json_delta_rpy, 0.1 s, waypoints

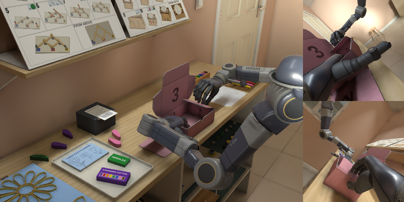R 494 -110 74, 9 68 -73, 0 73 68, 29, tips 15 24 125, 21 67 125, 4 69 126, -12 70 122, -27 72 109. L 500 71 -16, 6 -43 -90, 5 90 -43, 74, tips 123 -24 44, 22 -112 122, 4 -115 125, -13 -111 120, -33 -106 101. Base. Camera -115 1087 727, 54 -72 -44, -80 -60 2

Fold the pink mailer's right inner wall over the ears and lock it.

{"right": {"position": {"x": 1.2, "y": 8.4, "z": -14.0}, "rotation": {"roll": -17.8, "pitch": 0.7, "yaw": -1.3}, "grip": 0.31, "thumb": {"thumb_x": 0.2, "thumb_y": -0.3, "thumb_z": 0.0}, "index": {"index_x": 0.1, "index_y": 3.9, "index_z": 0.8}, "middle": {"middle_x": 0.5, "middle_y": 1.4, "middle_z": -0.8}, "ring": {"ring_x": 0.0, "ring_y": 0.8, "ring_z": 0.0}, "little": {"little_x": 0.0, "little_y": 0.6, "little_z": 0.1}}, "left": {"position": {"x": 0.3, "y": -0.3, "z": -6.9}, "rotation": {"roll": 0.3, "pitch": 0.9, "yaw": 0.3}, "grip": 0.60, "thumb": {"thumb_x": 0.0, "thumb_y": 0.3, "thumb_z": 0.6}, "index": {"index_x": 0.0, "index_y": 7.5, "index_z": 3.0}, "middle": {"middle_x": -0.5, "middle_y": 5.7, "middle_z": 0.8}, "ring": {"ring_x": 0.1, "ring_y": 0.0, "ring_z": 0.0}, "little": {"little_x": -0.2, "little_y": 0.3, "little_z": 0.1}}, "base": {"forward": -0.1, "left": -0.2, "turn_left": 0.0}}
